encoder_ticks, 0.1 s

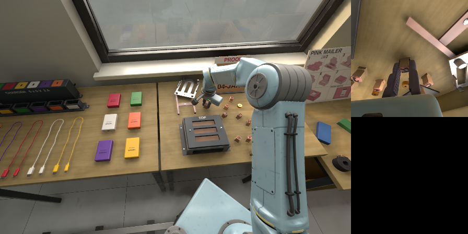R joints -36 49 14 83 -29 57 38, 492 418 25, 1 1 -100, -2 100 1, 18. Torso joints 502. Base. Camera -4 229 628, 45 35 -82, 62 -78 0
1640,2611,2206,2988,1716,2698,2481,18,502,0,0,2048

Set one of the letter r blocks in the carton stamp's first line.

1640,2607,2206,2988,1715,2703,2478,12,502,0,0,2048
